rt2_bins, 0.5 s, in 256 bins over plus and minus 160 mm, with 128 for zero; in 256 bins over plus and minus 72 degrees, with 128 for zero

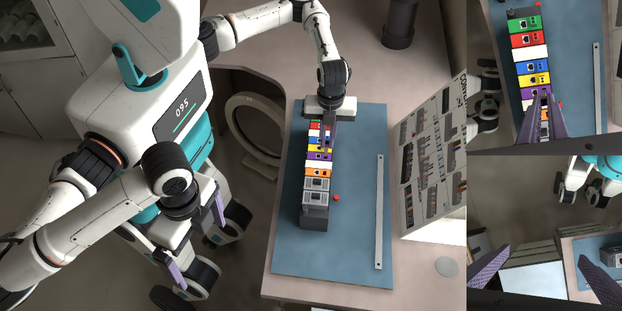R 360 -275 412, 0 0 -100, 0 100 0, 128. L 420 245 175, 0 0 -100, 95 31 0, 11. Base. Camera 658 -513 1138, -38 50 -78, 87 48 -11

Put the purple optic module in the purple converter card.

0 128 128 128 128 128 128 0 129 128 114 128 128 129 255 128 128 128
